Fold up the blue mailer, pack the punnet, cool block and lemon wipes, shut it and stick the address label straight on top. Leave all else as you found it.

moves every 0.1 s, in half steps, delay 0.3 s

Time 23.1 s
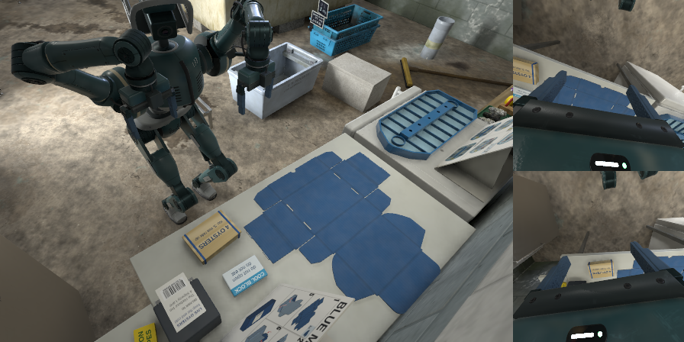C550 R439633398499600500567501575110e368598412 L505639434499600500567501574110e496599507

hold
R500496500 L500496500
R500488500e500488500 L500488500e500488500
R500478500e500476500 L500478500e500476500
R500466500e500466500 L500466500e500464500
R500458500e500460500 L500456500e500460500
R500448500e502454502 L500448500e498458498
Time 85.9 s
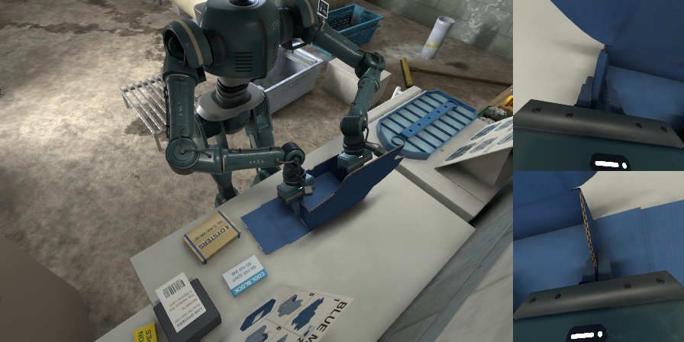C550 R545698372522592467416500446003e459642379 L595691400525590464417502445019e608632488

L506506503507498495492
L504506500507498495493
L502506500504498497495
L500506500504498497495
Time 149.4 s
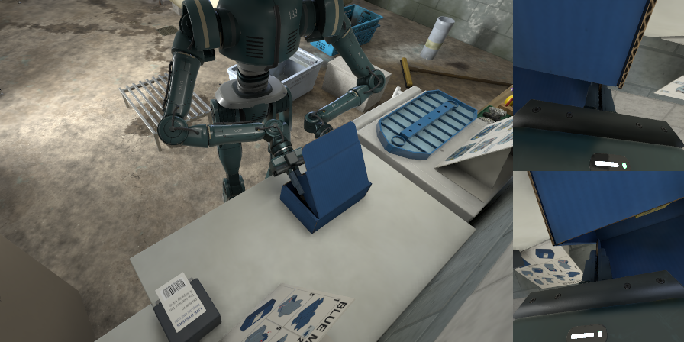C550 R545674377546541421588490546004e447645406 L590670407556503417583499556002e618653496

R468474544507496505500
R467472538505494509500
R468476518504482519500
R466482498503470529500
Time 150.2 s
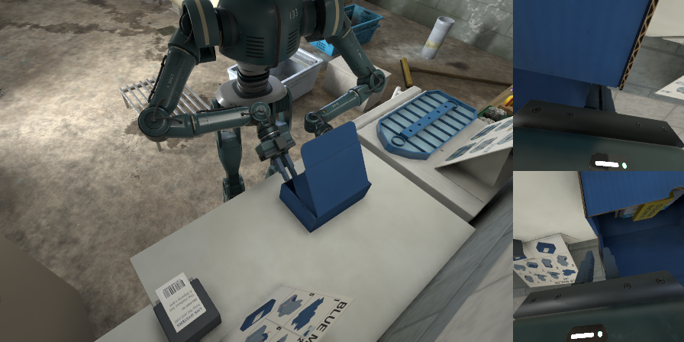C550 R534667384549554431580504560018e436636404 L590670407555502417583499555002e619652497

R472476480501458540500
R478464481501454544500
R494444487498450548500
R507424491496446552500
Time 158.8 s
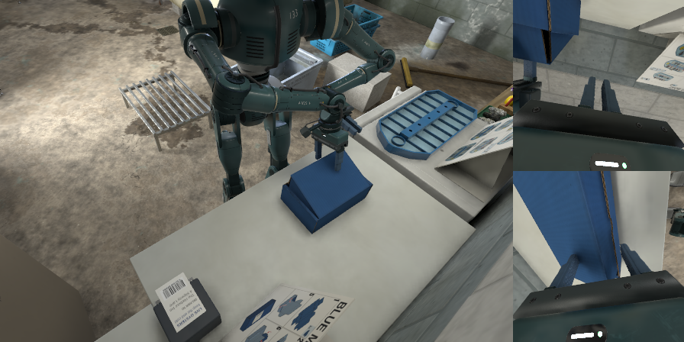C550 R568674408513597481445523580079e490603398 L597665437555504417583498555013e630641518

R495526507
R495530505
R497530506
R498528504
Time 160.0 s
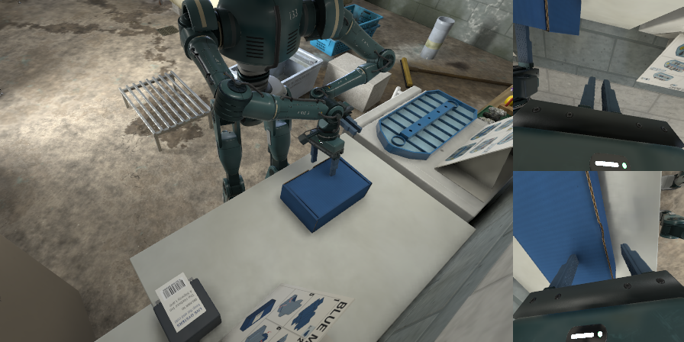C550 R566683411510598485444518581079e491609399 L597665437555504417583498555013e630641518

R447462455455500470460 L499506458531510514500
R438478448446500463460 L499504460531510512500
R438484448444498461463 L499504462531508512500
R438486450444498461500 L499504460531508514500
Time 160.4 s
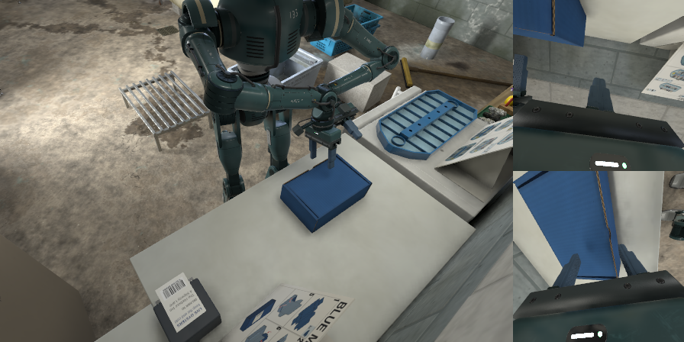C550 R562672407520594471447535577065e486602396 L597666430549523416587495550000e631638516

R436484450444498461500 L497504459531510514500
R432480447444498461500 L497506461531510514500e510472465
R426480447446498463500e413548503 L499506462531510514500
R420482442454498468500e379562515 L499504462531508514500
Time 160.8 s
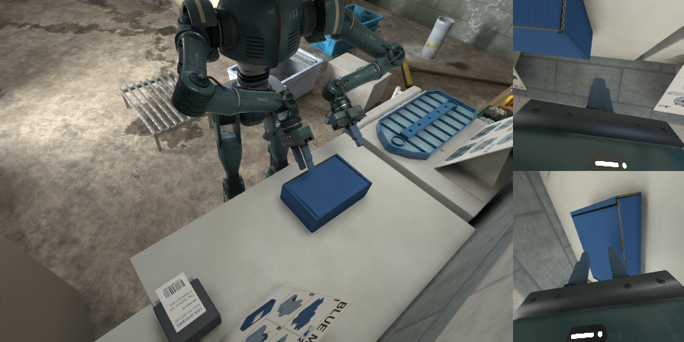C550 R548669396544566438463576554029e469601392 L596667421541545420590493542000e634634511

R411486435463498473500e349562534 L496504463531508514500
R404490428476498483500e343538549 L496504463531510514500
R405494424489498493500e360506555 L496504463531510514500
R407498420e382486556 L498502466531510514500
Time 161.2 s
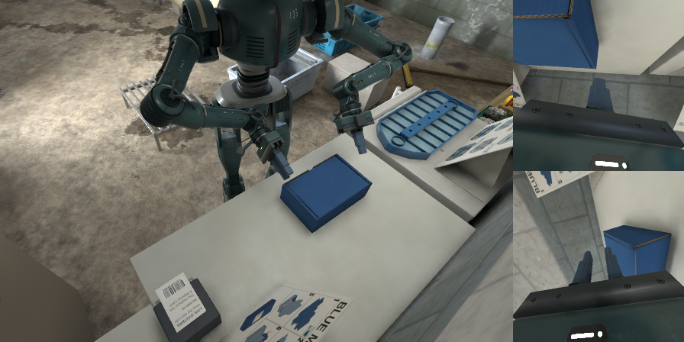C550 R531665384556527422485596523024e448611392 L596667413530565430594494534000e635628503

R407500420498498500500e405472553 L498502466531510514500
R405500420e421470551 L498502466531508514500
R405498422e436470547 L496500467529508512500
R405500422500498500500 L496500479519506508500
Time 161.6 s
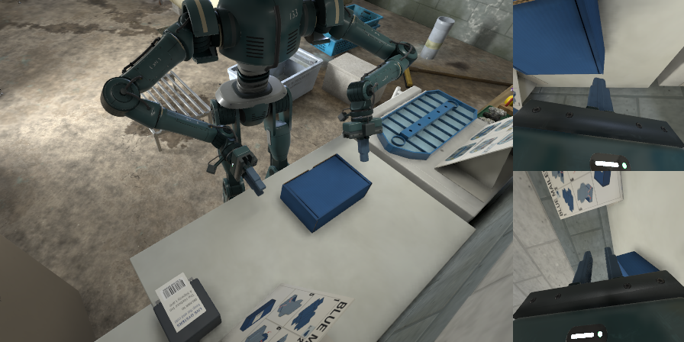C550 R511664367558518421490598515024e419614403 L595668405517582445597497526000e635625494

R407500422
R409498424
R412498427
R414500427
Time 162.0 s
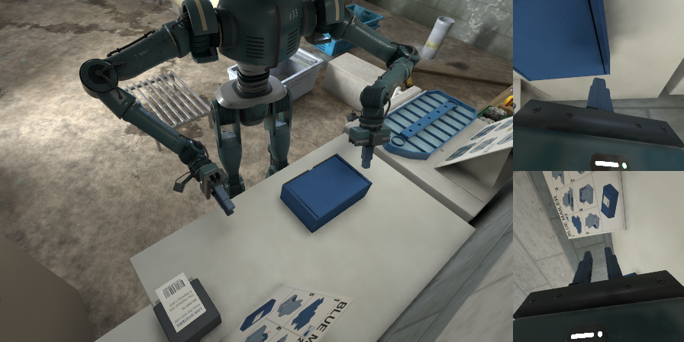C550 R490664350559517421490599514024e404608414 L595668399508591459598500520000e632622484

R418500432500498498500e498494502
R421500434
R425498436
R425498436
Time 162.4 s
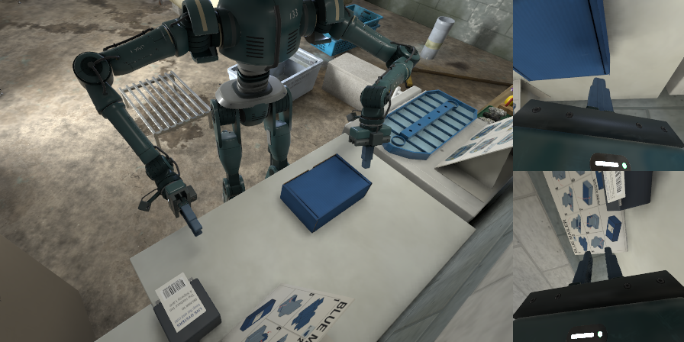C550 R471664334560517422489598514024e399607419 L595668399508591459598500520000e632622484

R431498441500500500500
R458498465
R486500486
hold
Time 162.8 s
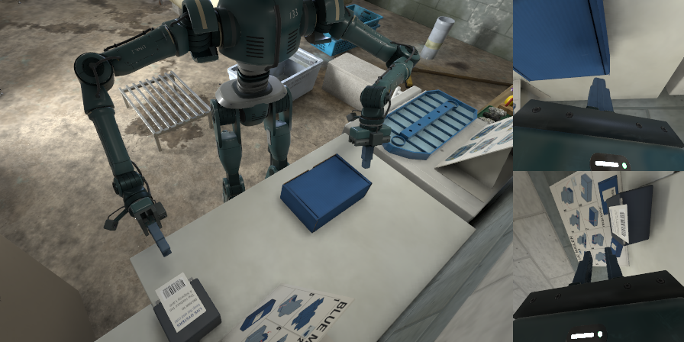C550 R455664320560517422490599514024e400606417 L595668399509591459598500520000e632622484

R500500500
hold
hold
hold
hold
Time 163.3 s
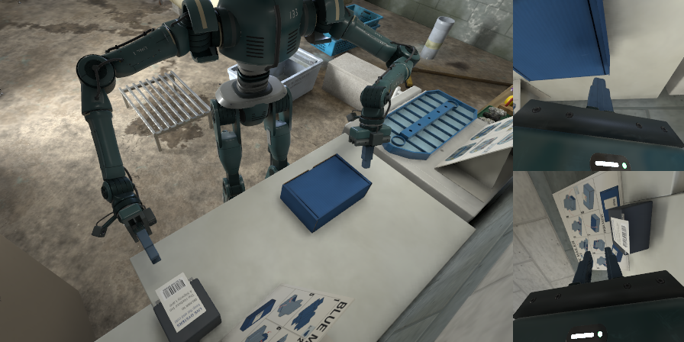C550 R451664317560517422489599514024e402607415 L595668399509591459598500520000e632622484

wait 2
R502530500498500498500
R504560499495500495500
R506574499493500495500
R507568495493500495500
R514548486
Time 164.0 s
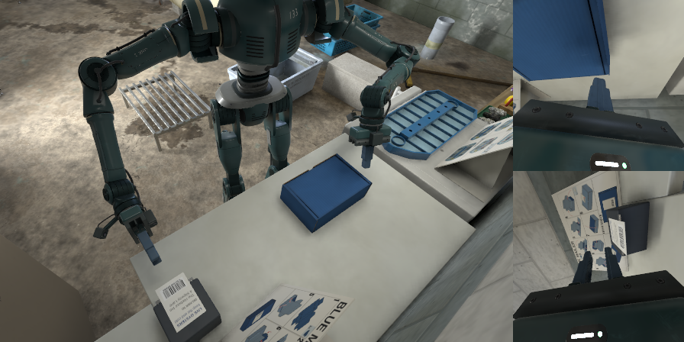C550 R451668317561516422491599513024e403608414 L595668399509591459598500520000e632622484

R521526474498500500500
R522510472
R517502478
R514498482
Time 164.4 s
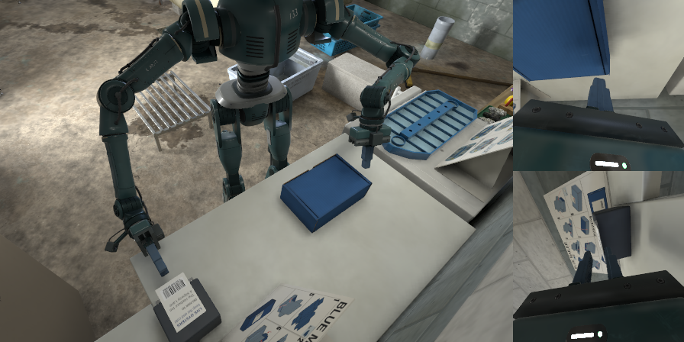C550 R454681315561511422494599509024e412618409 L595668399509591459598500520000e632622484

R514498482
hold
R502500496
hold
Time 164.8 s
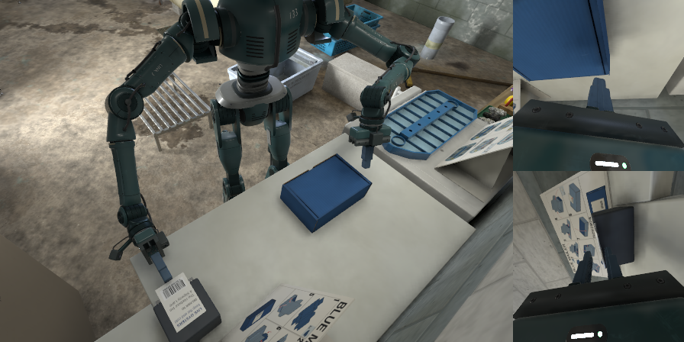C550 R457681310561511422493599508024e418621406 L595668399509591459598500520000e632622484

R500500500498500500495
hold
hold
R500500500502500500495
hold
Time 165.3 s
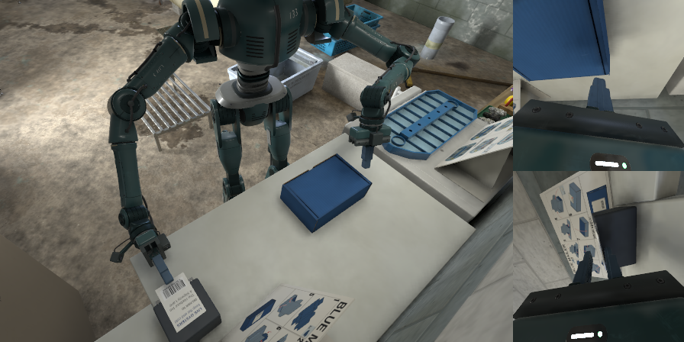C550 R458681309561510421493599508019e420622405 L595668399509591459598500520000e632622484

R500500500500500500496
hold
R500500500500500500497
hold
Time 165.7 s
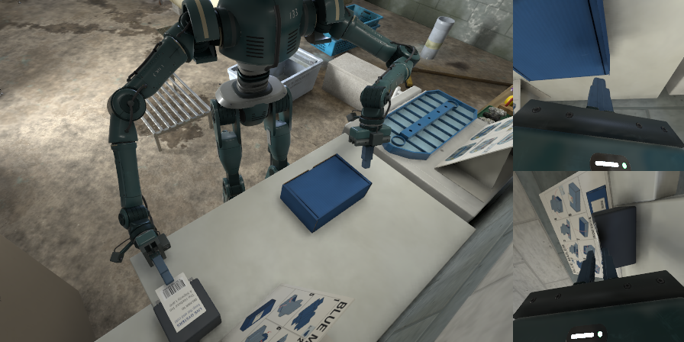C550 R458682309561511422493599509010e420622405 L595668399509591459598500520000e632622484

R500500500500500500497
R500492500
R500480500
R500468500
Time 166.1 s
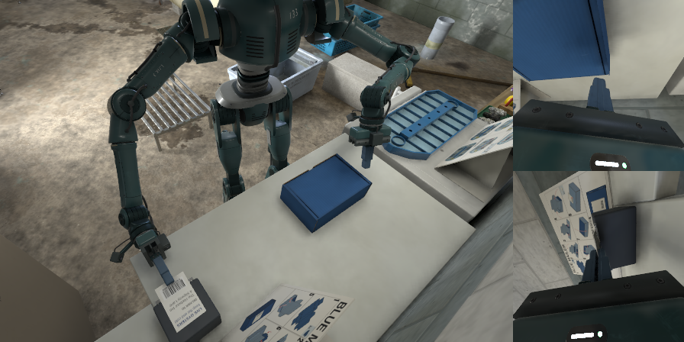C550 R458682309561511422493599508001e420622405 L595668399509591459598500520000e632622484

R498466502
R498472500
hold
hold
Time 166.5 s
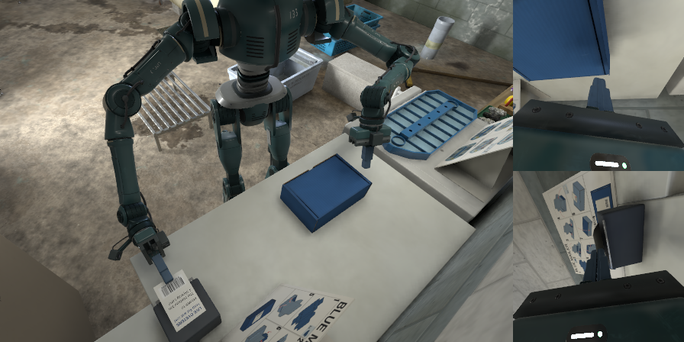C550 R458677309561511421493599508000e417619406 L595668399509591459598500520000e632622484

hold
hold
hold
hold
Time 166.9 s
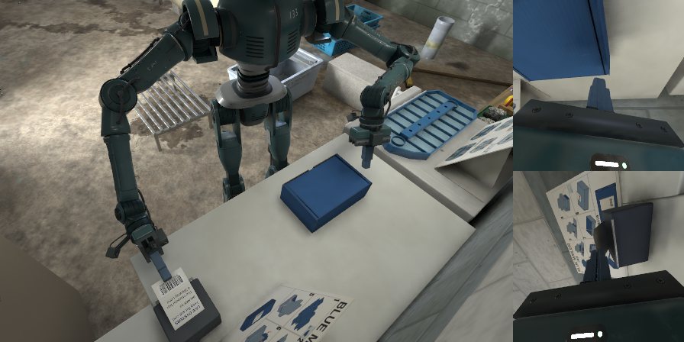C550 R458674309561511422493599508000e415617406 L595668399509591459598500520000e632622484

R500500502
hold
R500500500
hold
R502496502
R509472509
R522448521
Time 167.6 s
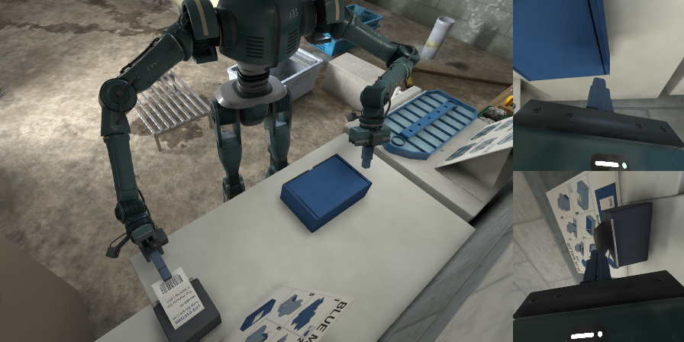C550 R458674309561511422493599508000e415617406 L595668399509591459598500520000e632622484

R547456544500502498500
R569482565e469484522
R580498574e482494514
R582500574
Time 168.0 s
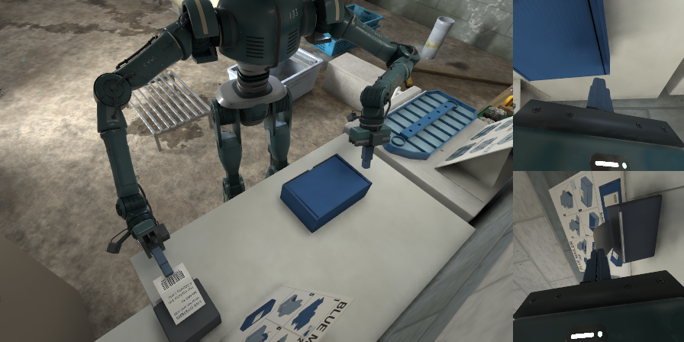C550 R460669311561511421493599508000e411613408 L595668399509591459598500520000e632622484

R581502576500500502500
R581502576
R583502577
R583502577500500500500e522510483
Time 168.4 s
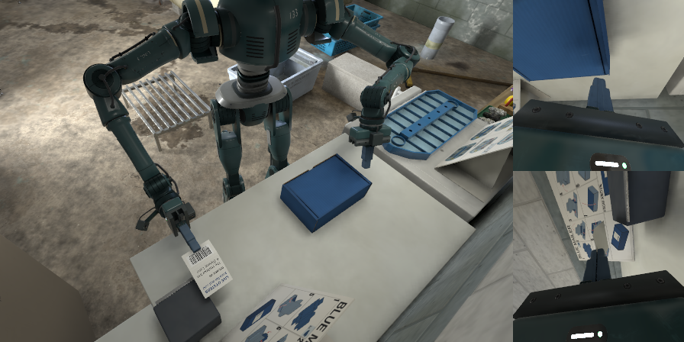C550 R476666326560510421494599509000e406611412 L595668399509591459598500520000e632622484

R582500574e529512477
R582500574e537518474
R583502577e544524473 L498500500
R582500574498502500500e550528472
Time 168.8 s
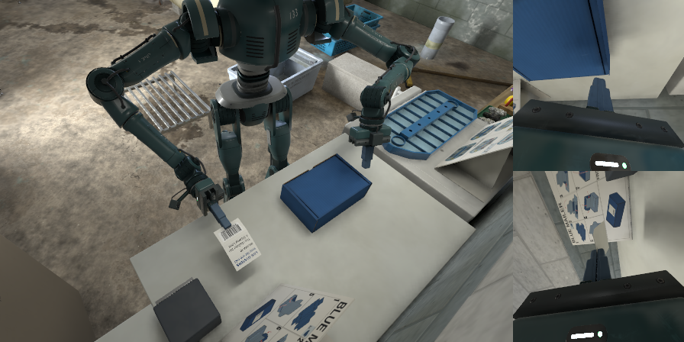C550 R494666343560511421494599509000e408613411 L595668399509591459598500520000e632622484

R581502576e558534471
R582500574e566538474
R582502572e571538476
R580502568500500500500e577538479
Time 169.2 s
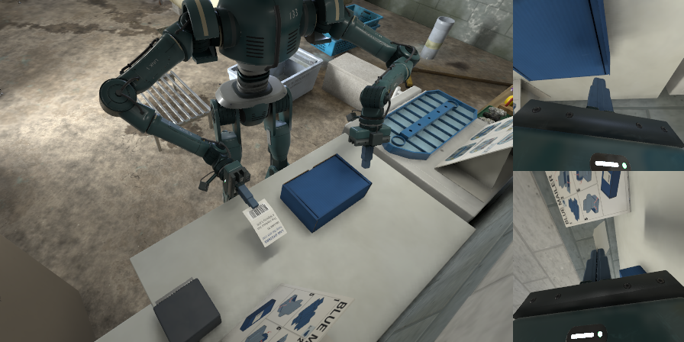C550 R511666359559510420494599508000e417618406 L594668399509591459598500520000e632622484

R577504564e580542486
R577504562e584542492
R577506560
R578506558
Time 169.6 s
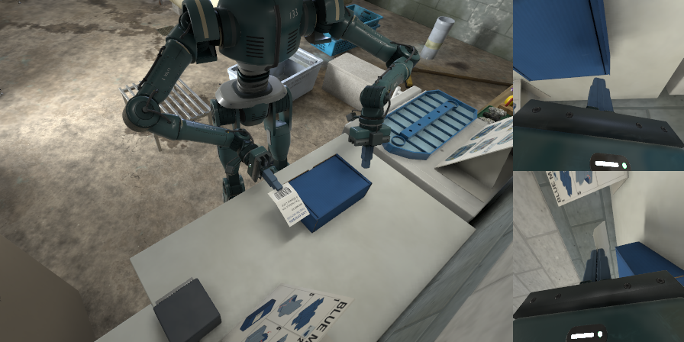C550 R528666375559510420494599508000e432626400 L594668399509591459598500520000e632622484

R576508556500502500500e589540511
R576508554e589536515
R576508554e586532521
R570508551
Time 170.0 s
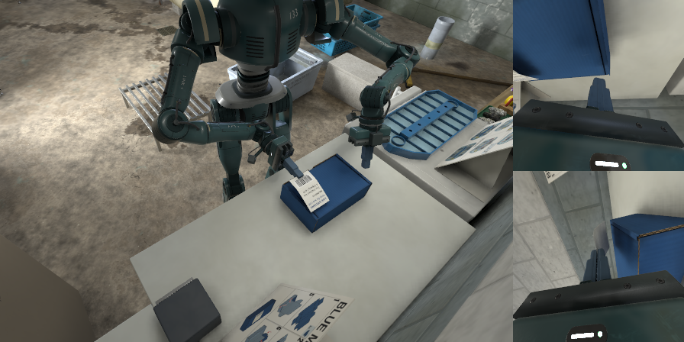C550 R545668388558510419494599509000e450635400 L594668399509591459598500520000e632622484

R544504534
hold
L500500500
hold
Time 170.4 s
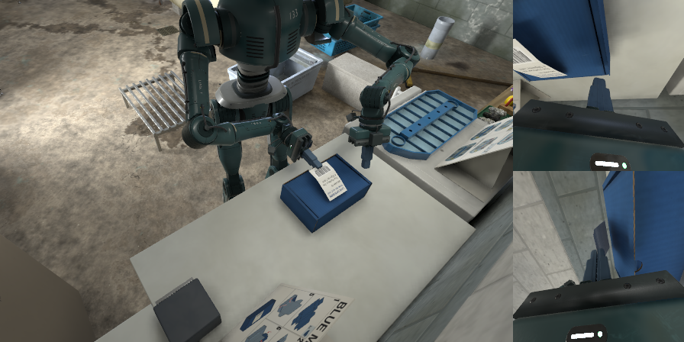C550 R561669399557510419494599509000e468643405 L594668399509591459598500520000e632622484

hold
hold
R500510500 L480504485
R498518500 L461506469
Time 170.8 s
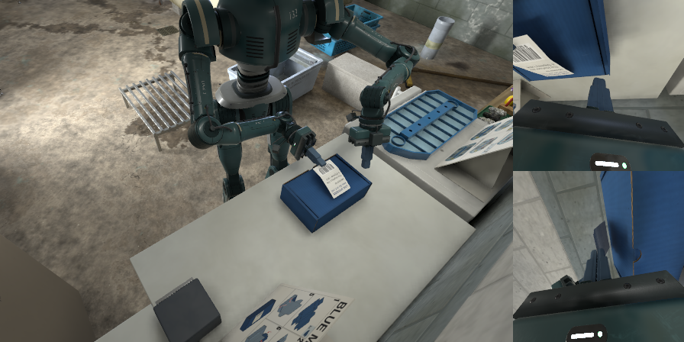C550 R562670400558511419494599509000e470644405 L594668399509591459598500520000e632622484

R496522500 L453508460
R496520500 L452508462
R498516502 L452508464500502500500
R500514502 L454508464
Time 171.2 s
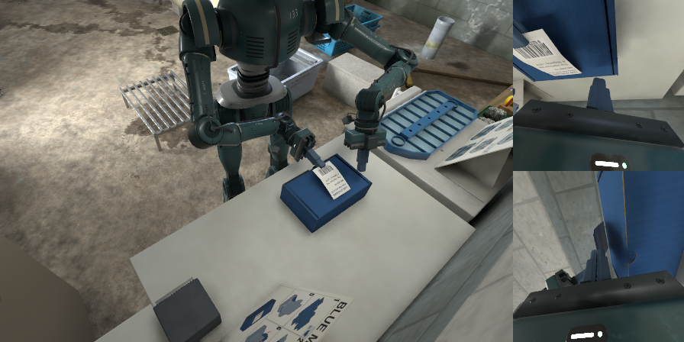C550 R562672400558511419494599509000e470644406 L589669395509591459598500520000e630624480

R500512504 L454508462
R498510504 L454512464
L465526474
L476542483
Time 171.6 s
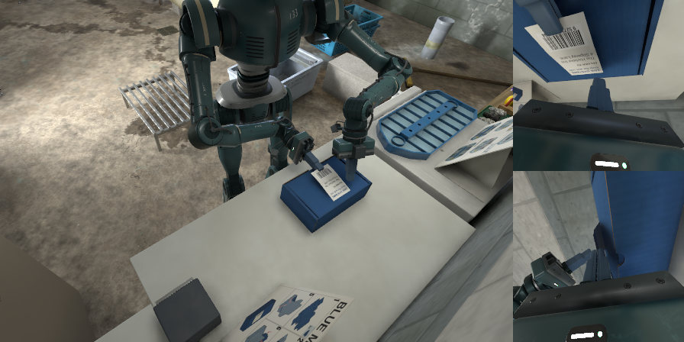C550 R562675401558511419494599509000e470646407 L579671387508591459598500520000e623626470

L489538493
L496524498e498504500
L502512500
L502510500
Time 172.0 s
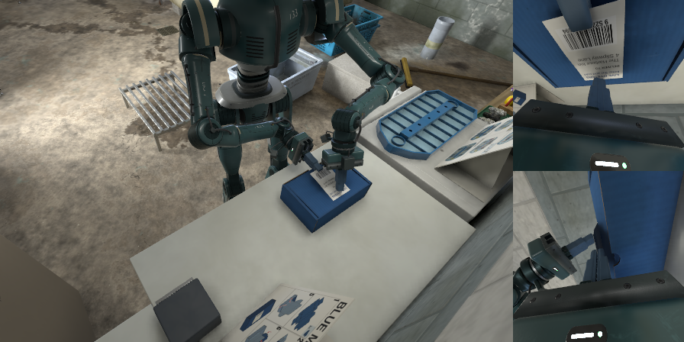C550 R561676401558511419494599509000e470647408 L572677382508591459598500520000e616629463

hold
hold
R500496500498500500513
R500490500
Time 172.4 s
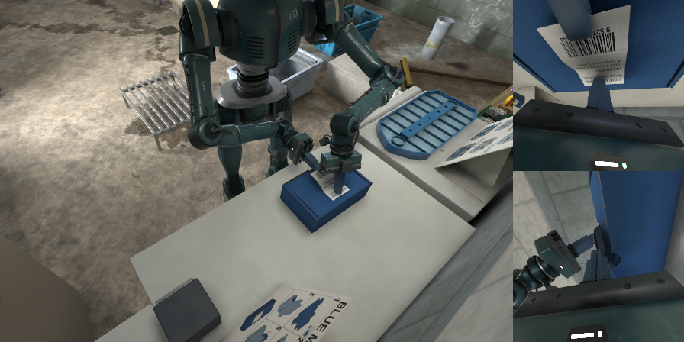C550 R562676401558511419494599509000e470647407 L572679382508591459598500520000e615630463

hold
R498498504
R490500515e500498500
R478498532 L498502502
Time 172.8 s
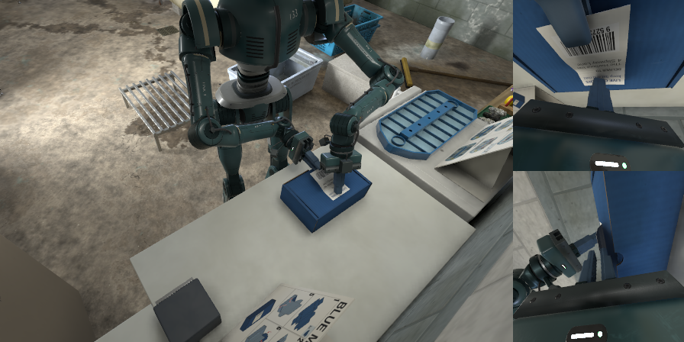C550 R562675401558510419495600508013e470646407 L572679382508591459598500520000e615630463

R468496546 L493492511
R460496547502500502537 L483482522
R446486528502500502500 L476486531
R432482498504500502500e446480479 L471502537
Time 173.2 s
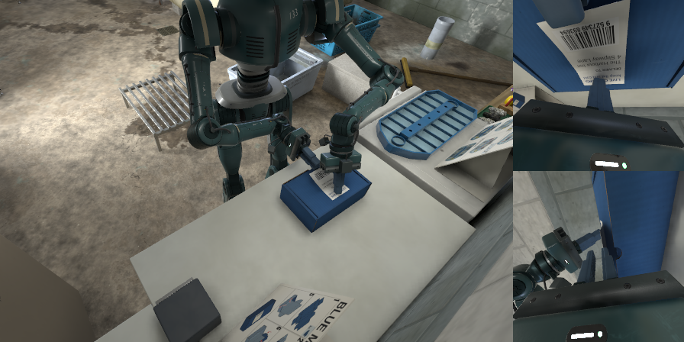C550 R558675406558510419495600508013e469646407 L572679382508591459598500520000e615630463

R430480461507500505500e429458467 L481512526
R434480433509502505500e415446467 L493514509
R435480420507502505500e407438472 L500514502
R435480420507500505500e406432480 L500512500
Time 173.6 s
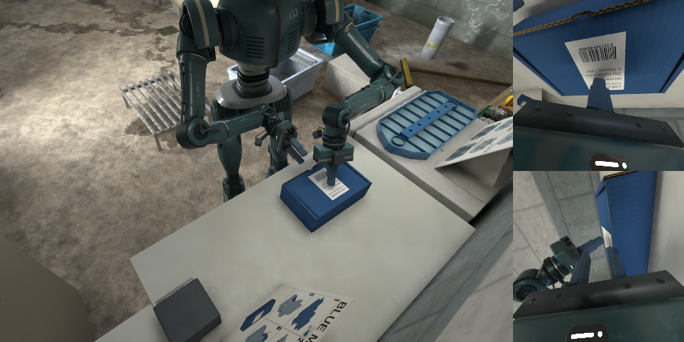C550 R546672409558513419492599511035e461646406 L567678389508591459598500520000e616631464

R433478419509500505500e404428490
R433480419509500505500e403428500 L500504502
R435480420507500507500e412434511 L493492509
R439482426507502507500e421440517 L485482522
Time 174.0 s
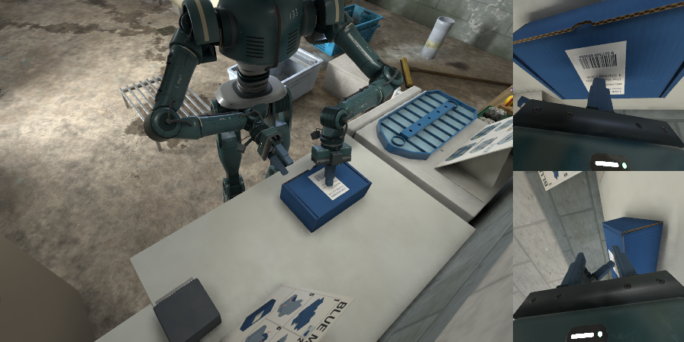C550 R532667392557520420488598517050e442633400 L567680390508591458598500520000e616632465

R461486453 L476486533
R486496484502500500500 L471502539
L481514526500500500500
L493514509
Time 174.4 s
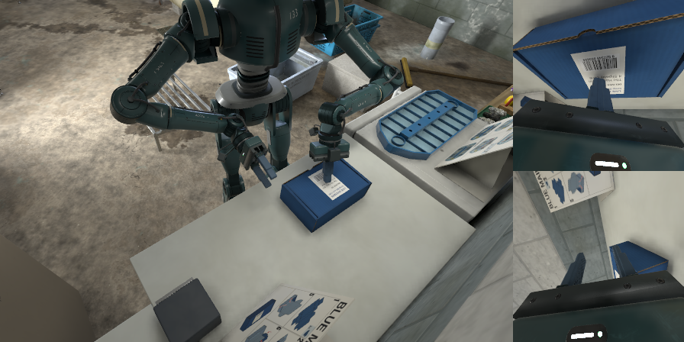C550 R519663376555527421484596522050e423619402 L564677393508591459598500520000e616631465

L498514502
L500512500
hold
hold
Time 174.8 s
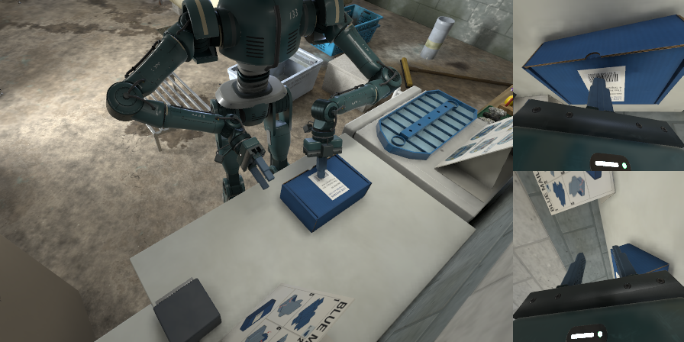C550 R518663376556527422484596523050e421617403 L561680397508591459598500520000e616634466

hold
hold
L502476502
L509444505502500500540
L532430520500500500540e535462514
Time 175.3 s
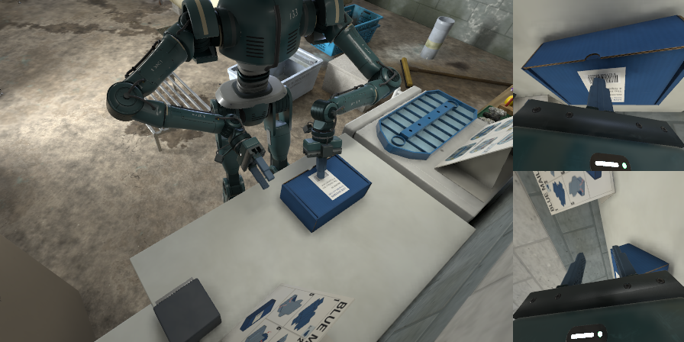C550 R518663376556527422484596522050e421617403 L561680397508590458598500520000e616634466

L554442539500500500540
L568452551500500500540
L574456555500500500533
L576460558
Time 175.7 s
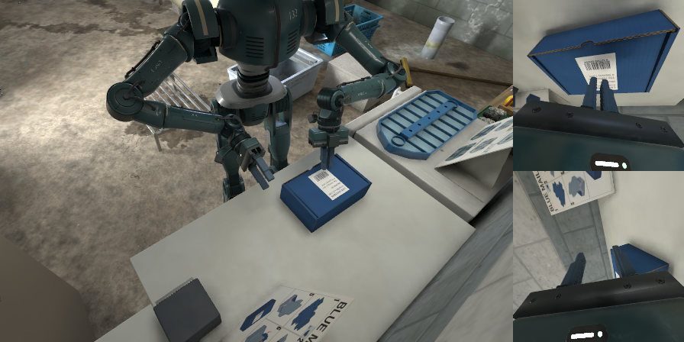C550 R518663376556527422484596522050e421617403 L565669401509591459598500520013e619630467

L576460556
L574460555
L576460556
L576460556
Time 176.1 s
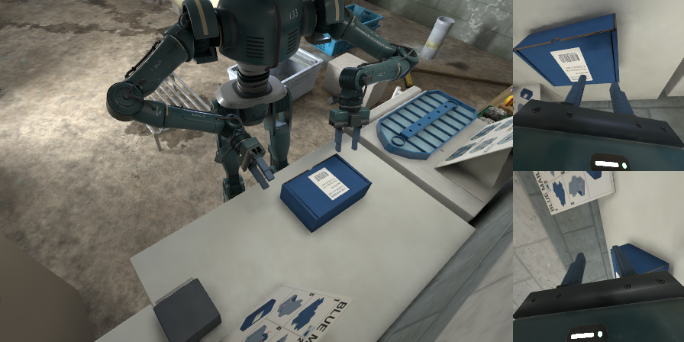C550 R518663376556527422484596522050e421617403 L581660412508591458598500519049e631623482

L570462551
L542476533
R500500500 L515492512
hold
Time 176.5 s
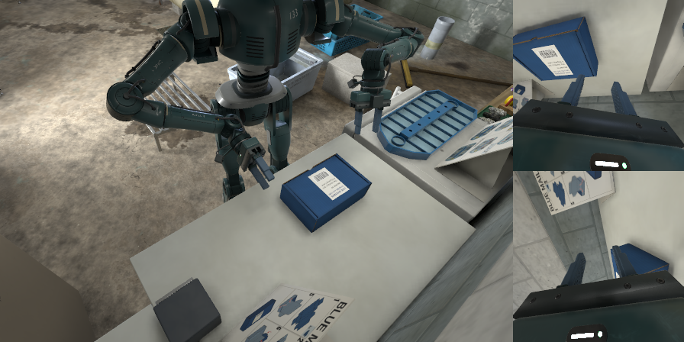C550 R518663376556527422484596522050e421617403 L597651424508590458598500519050e639615502

hold
hold
hold
hold
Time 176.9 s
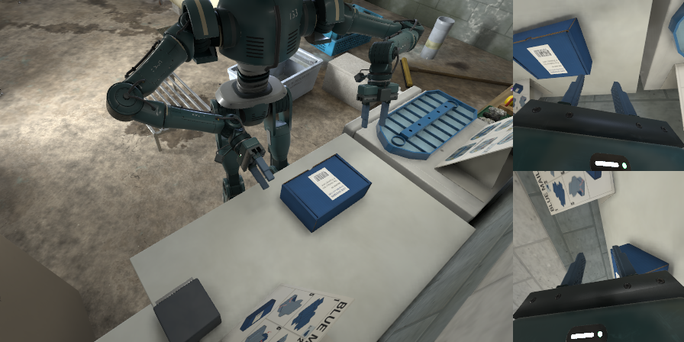C550 R518663376556527422484596522050e421617403 L601649427508591458598500519050e640612510

hold
hold
hold
hold
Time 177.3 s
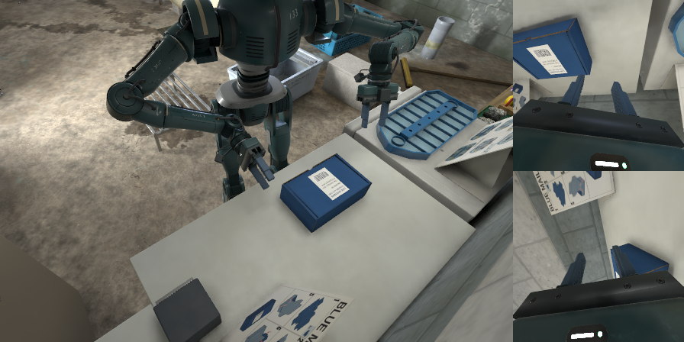C550 R518663376556527422484596522050e421617403 L601649427508591459598500519050e640612510

hold
hold
hold
hold
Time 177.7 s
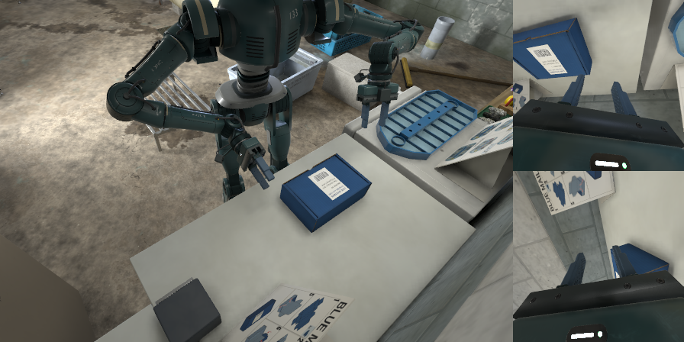C550 R518663376556527422484596522050e421617403 L601649427508591459598500520050e640612510

done
